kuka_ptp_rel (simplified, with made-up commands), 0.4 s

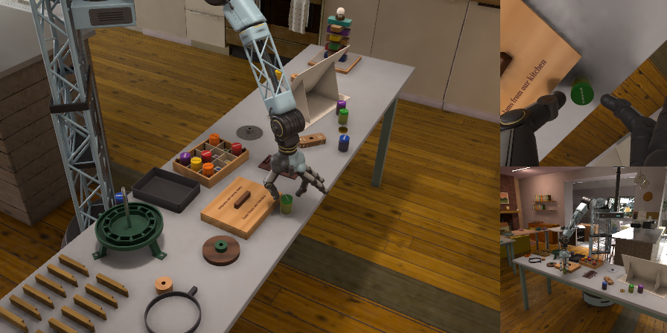R joints 38 86 -16 63 33 34 -63, 612 -578 86, 5 -1 -100, 100 -8 5, 54, tips 0 -40 176, 30 124 157, 0 37 178, -30 124 157. Torso joints 861. Base. Camera 183 -1881 1194, 18 79 -59, 98 -21 1

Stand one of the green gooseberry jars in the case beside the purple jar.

PTP_REL {A1 0.30, A2 2.02, A3 0.22, A4 -2.15, A5 -0.34, A6 -0.01, A7 0.08}
GRIP(39.2)
SET_thumb({thumb_x 0.0, thumb_y 3.9, thumb_z 0.1})
SET_middle({middle_x 0.0, middle_y -4.7, middle_z 0.0})
